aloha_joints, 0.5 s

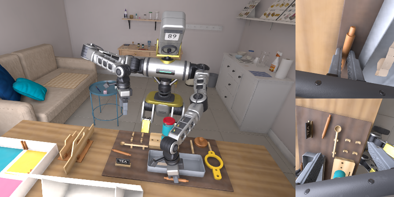R joints 124 51 -116 122 -76 79 126, 381 -190 238, 9 0 -100, -86 -50 -8, 91. L joints 78 0 -105 30 -95 81 -52, 583 132 24, -2 26 -97, -100 -7 0, 13. Torso joints 384. Base. Camera 1109 69 720, -87 -15 -48, -19 98 4
[1.362, -0.008, -1.838, 0.516, -1.660, 1.411, -0.916, 0.11, 2.168, 0.883, -2.019, 2.122, -1.323, 1.371, 2.194, 0.83, 0.384, 0.000, 0.000, 0.000]

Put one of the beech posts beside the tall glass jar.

[1.508, 0.357, -1.679, 1.016, -1.530, 1.403, -0.835, 0.00, 2.169, 0.883, -2.018, 2.123, -1.323, 1.372, 2.195, 0.83, 0.384, 0.000, 0.000, 0.000]
